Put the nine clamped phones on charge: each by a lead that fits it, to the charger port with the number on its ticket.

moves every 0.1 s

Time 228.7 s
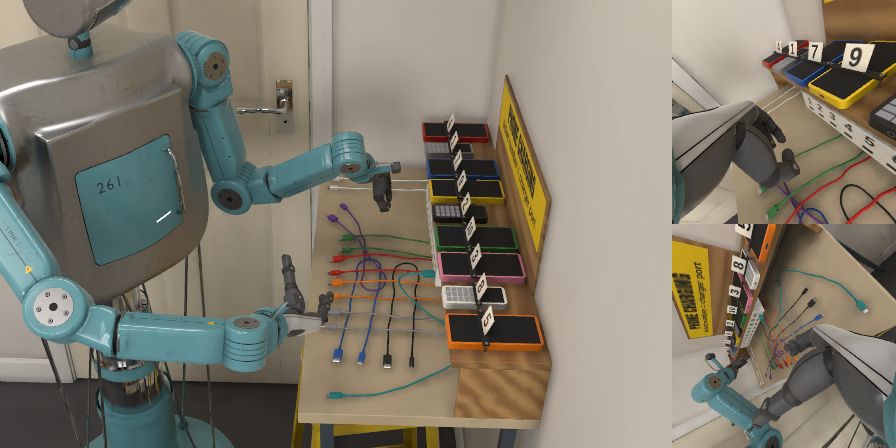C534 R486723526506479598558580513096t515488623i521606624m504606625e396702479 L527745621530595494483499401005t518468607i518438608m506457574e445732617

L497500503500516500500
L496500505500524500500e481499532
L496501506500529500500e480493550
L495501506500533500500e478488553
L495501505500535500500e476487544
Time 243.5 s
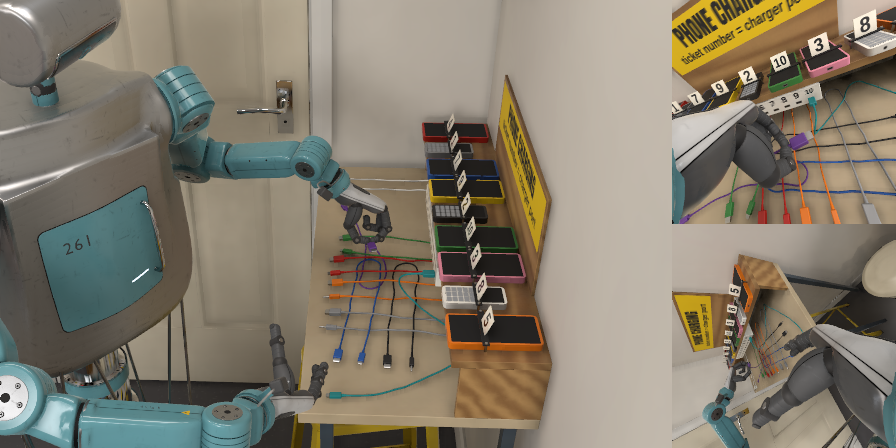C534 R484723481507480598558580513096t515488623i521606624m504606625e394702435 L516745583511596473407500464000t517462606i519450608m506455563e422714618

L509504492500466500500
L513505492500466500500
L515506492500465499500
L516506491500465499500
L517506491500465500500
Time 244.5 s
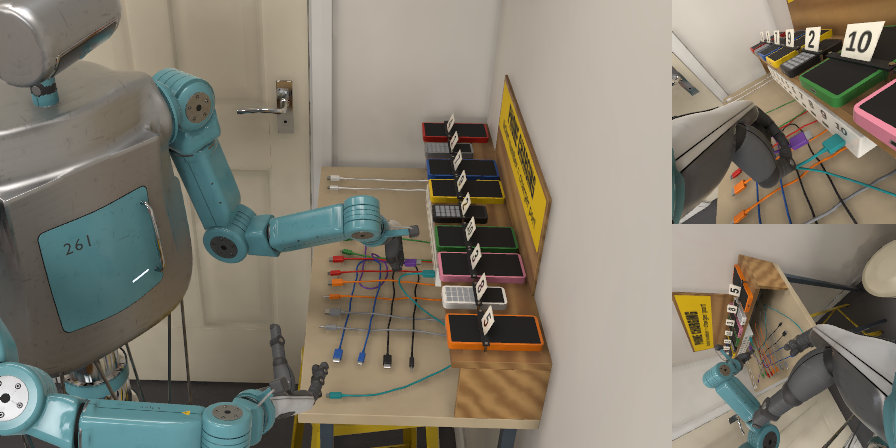C534 R485723481507479598558580513096t515488623i521606624m504606625e394702435 L532754577531595498493500400000t517462606i519450608m506455563e447731573

L503506499500492500500
L501502500
hold
hold
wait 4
L503500500498498505500
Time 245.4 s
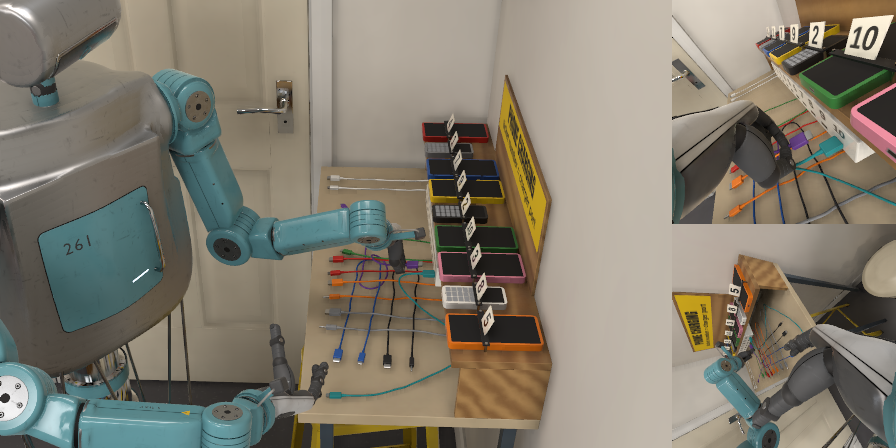C534 R484723481507480598558580513096t515488623i521606624m504606625e394702435 L532755577531595499498500400000t517462606i519450608m506455563e449731571

L505499500495495509500
L508498500494493511500
L508498500494493511500
L508498500497496508500
L507499500
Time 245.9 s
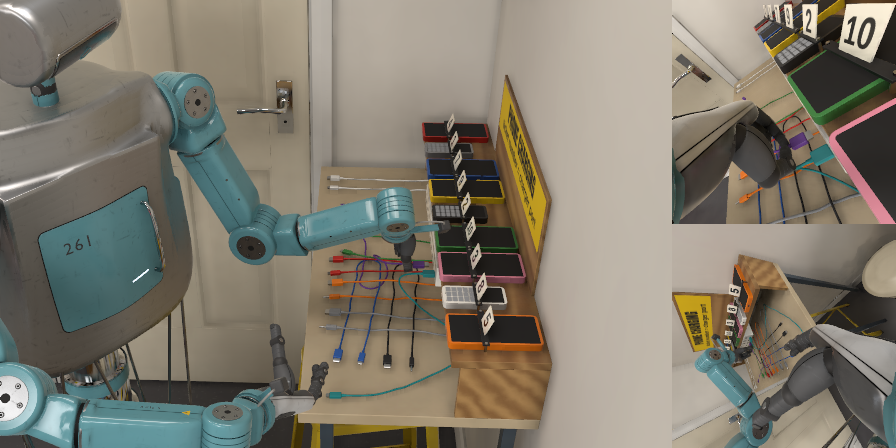C534 R485723481507480598558580513096t515488623i521606624m504606625e394702435 L535754577515599493508492401000t517462606i519450608m506455563e461727567

hold
L502500500
hold
hold
hold
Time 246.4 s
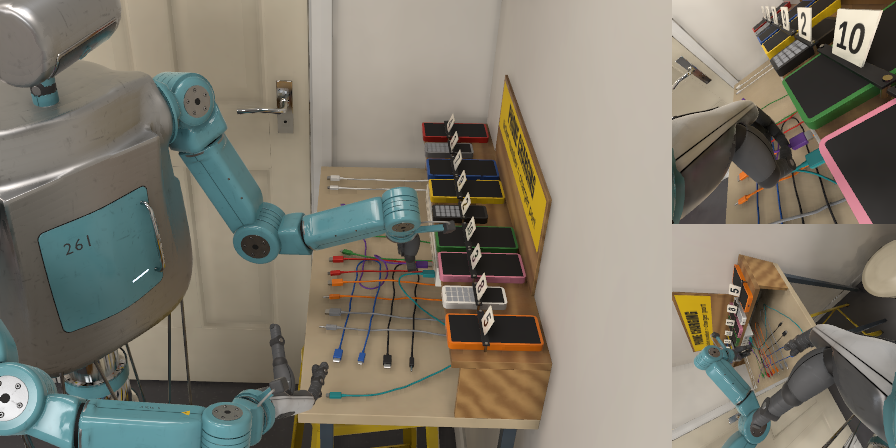C534 R484723481507479598558580513096t515488623i521606624m504606625e394702435 L536754577514599493508492401000t517462606i519450608m506455563e462726566

L500500500503498501500
L502499499506498502500e505497493
L505499499
L507499499e505496491
L505500500
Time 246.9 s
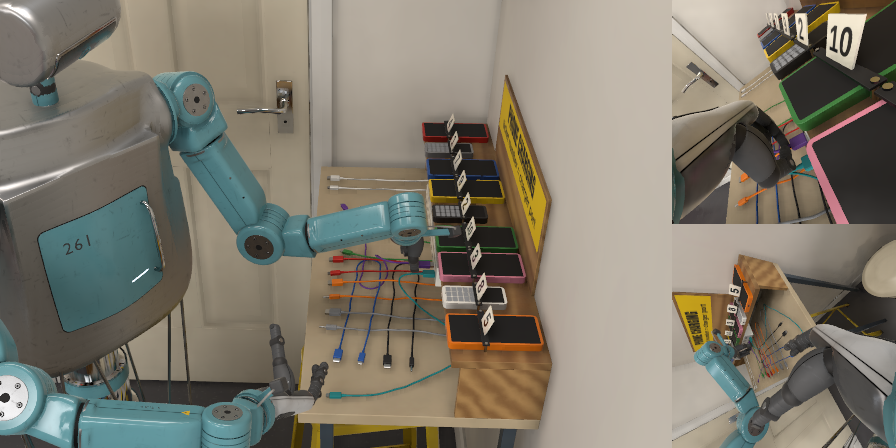C534 R484723481507480598558580513096t515488623i521606624m504606625e394702435 L538754577512599499510498401000t517462606i519450608m506455563e465725564

hold
L503500500
hold
hold
L502499500
L501500500
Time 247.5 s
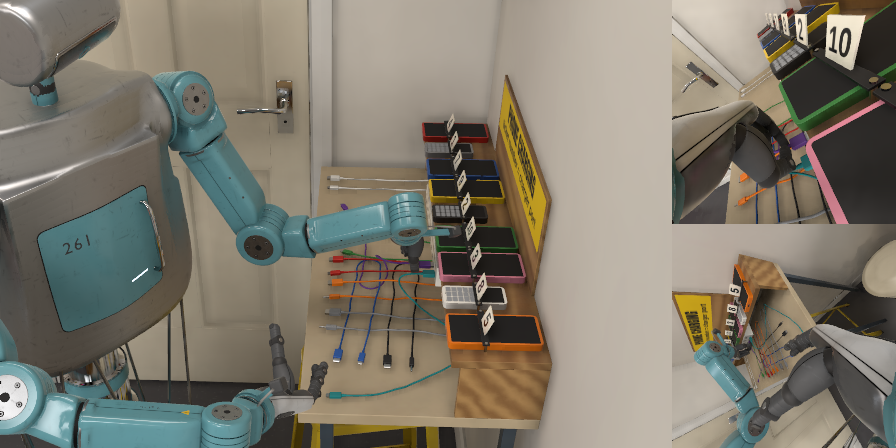C534 R484723481507479598558580513096t515488623i521606624m504606625e394702435 L538754577513599499510497401000t517462606i519450608m506455563e464725563

L501500500497499500500
L501499500494500500500
L503499500495502500500t503483490i503515489
L505500500498504500500
L507500500499505500500
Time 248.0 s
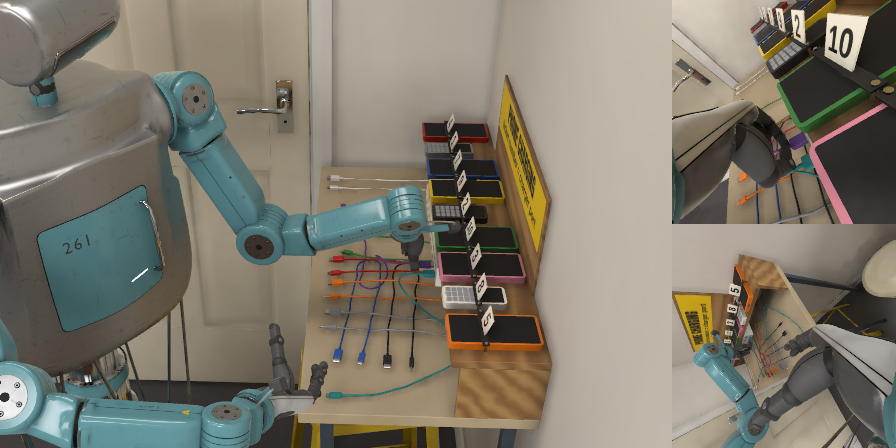C534 R484723482507480598558580513096t515488623i521606624m504606625e394702435 L538754577512599493507492401000t517462607i519449608m506455563e464725563

L508499500499505499500t503483489i503516488
L509499500t504482488i504517487
L510499499
hold
hold
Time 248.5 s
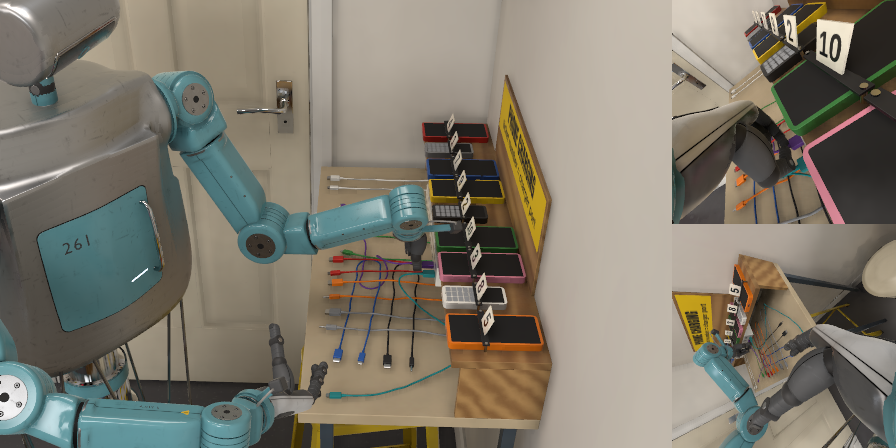C534 R484723481507479598558580513096t515488623i521606624m504606625e394702435 L540754577512599492504491400000t516462607i519449608m506455563e465724564

L504499499
L503500500
hold
hold
hold
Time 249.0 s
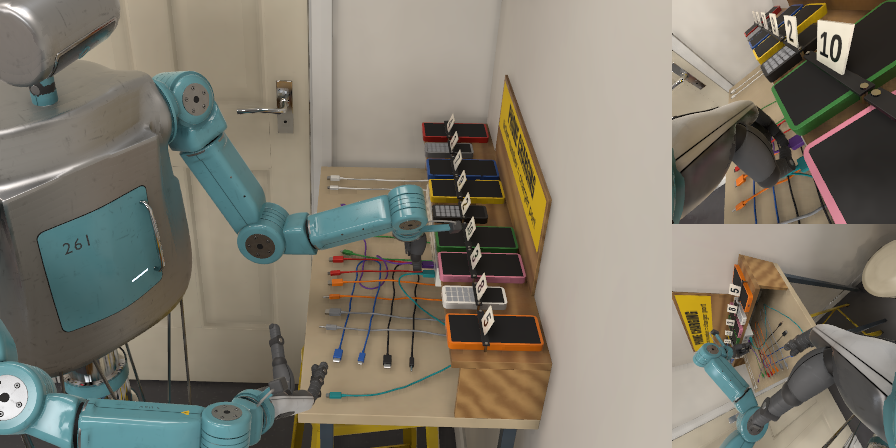C534 R484723481507479598558580513096t515488623i521606624m504606625e394702435 L540754577512599492504491400000t516462607i519449608m506455563e465725564

hold
hold
Lt504482488
Lt503486491i503513490m500500502
Lt502495497i501502496m500501505
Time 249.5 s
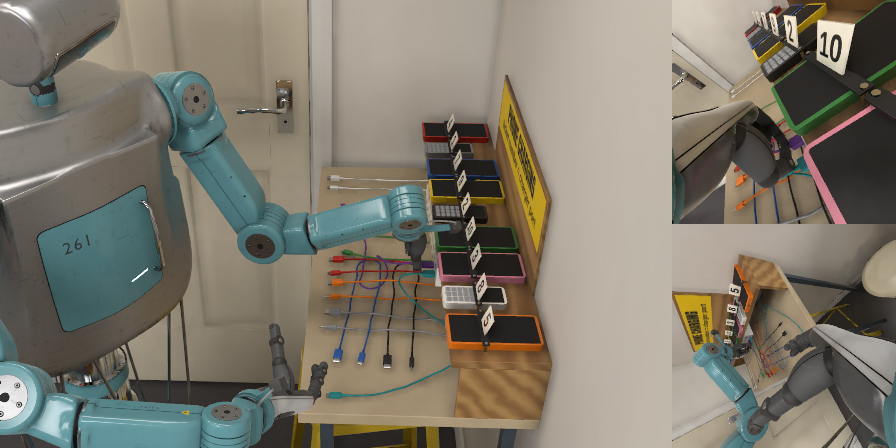C534 R484723481507479598558580513096t515488623i521606624m504606625e394702435 L540754577512599492504491400000t516462607i519449608m506455563e465725564

Lt501504500i499492499m500501509
Lt501506501i498490500m500501506
L502499500t501507501i498490500
Lt502506501m500500502
Lt502504500i500498500m500500502
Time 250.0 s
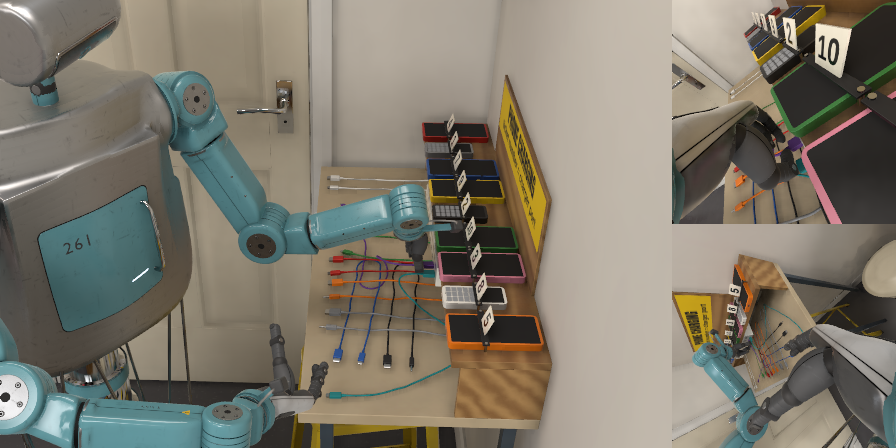C534 R484723481507480598558580513096t515488623i521606624m504606625e394702435 L540754577513599492503491400006t517468607i518438607m506457571e465724564

Lm500500502
L495495500501501497500t502501500i500501500m500500502
L488487501502503493500i500501500m500500502
L478484502503507490500t500499500
L470485503504511490500t499498500
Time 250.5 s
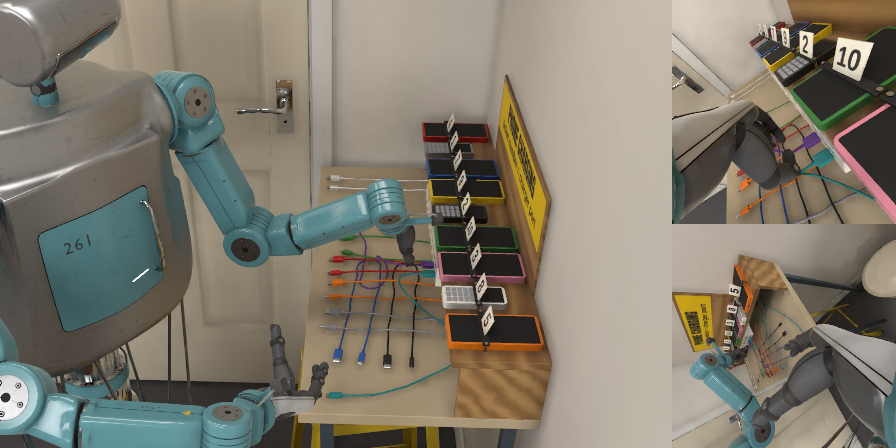C534 R484723481507479598558580513096t515488623i521606624m504606625e394702435 L534748577523597494495494400007t518469606i518438608m507457574e458728566

L471488503504512491500
L478491502504509493500
L487496501502505496500
L495499500501502499500
hold
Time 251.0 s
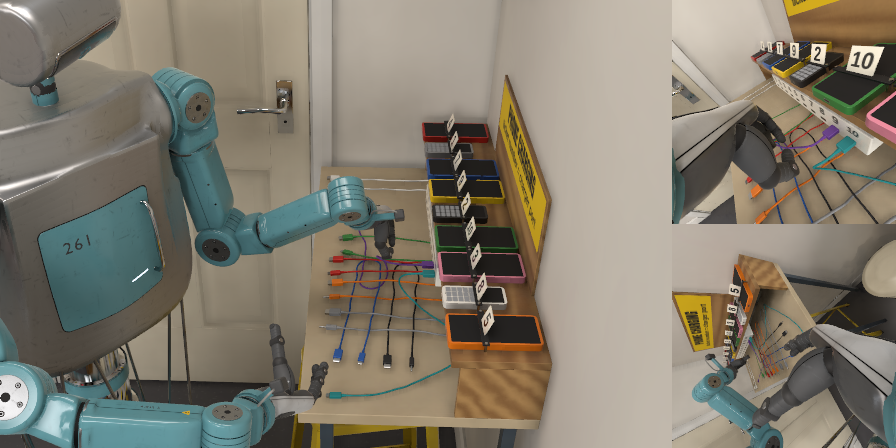C534 R484723481507479598558580513096t515488623i521606624m504606625e394702435 L526745578531595495484500401005t518468607i518438608m507457574e443732571

hold
hold
hold
L496501494500508500500t500501500i500499500
L491501487500516500500e484502514
L486502480500524500500e477502519
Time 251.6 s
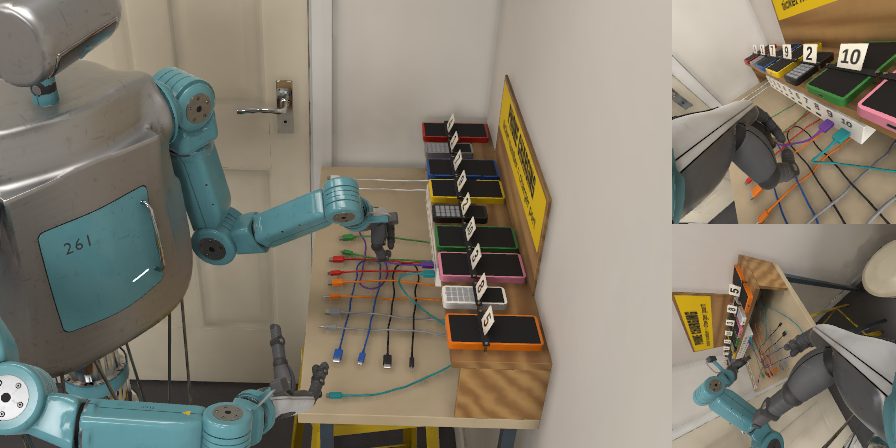C534 R485723481507479598558580513096t515488623i521606624m504606625e394702435 L525745575530595492473500404006t518468607i518438608m507457574e440732574

L483502475500529500500t500501500e477499531
L482502472500533500500e482493546
L483504470500535501500e486489546
L490509469500536501500e492489536
L500514468499536501500e500490529
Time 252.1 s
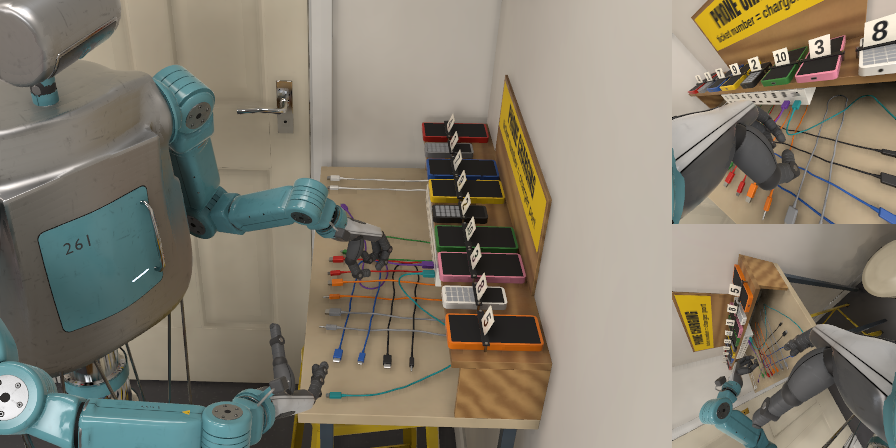C534 R484723482507480598558580513096t515488623i521606624m504606625e394702435 L516748560520596478423501436007t518469606i518437608m507457574e431729593

L510519468499535501500e512490525
L516522468500535500500e522489522
L518522470500533500500
L517519474499529500500
L514515480499522500500
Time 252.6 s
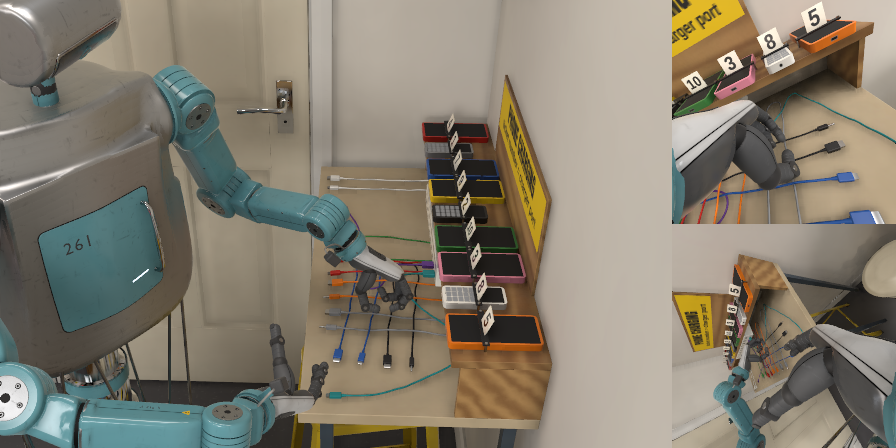C534 R484723481507480598558580513096t515488623i521606624m504606625e394702435 L523758543502596471400500491007t518469606i518437608m507457574e442724603

L510510486499515500500
L506505493499508500500
hold
hold
L500499501500500499500
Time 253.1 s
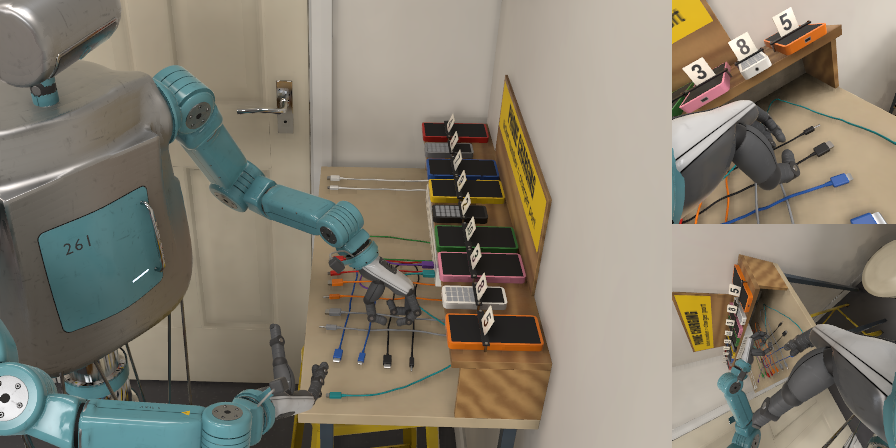C534 R484723481507480598558580513096t515488623i521606624m504606625e394702435 L525761540498596471400500505007t518469606i518437608m507457574e447722604

hold
L500500500
hold
hold
L499507494
L498515488500501500500
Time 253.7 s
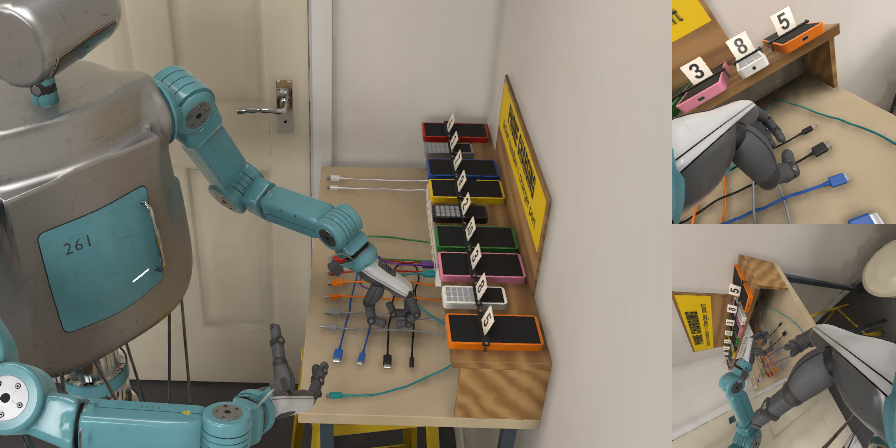C534 R484723482507480598558580513096t515488623i521606624m504606625e394702435 L525763538499596471400500506007t518469606i518437608m507457574e447722604

L498522484
L498525484500501500500
L498524488
L499520495
L499512499
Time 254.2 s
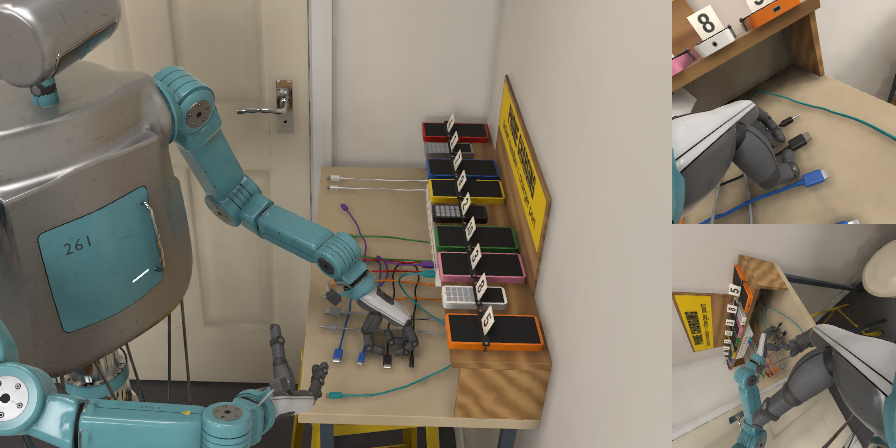C534 R484723481507480598558580513096t515488623i521606624m504606625e394702435 L524774532498596471400500507007t518469606i518437608m507457574e446726597

hold
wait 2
Lt500499500i500501500
Lt500496500i500505500
hold
hold
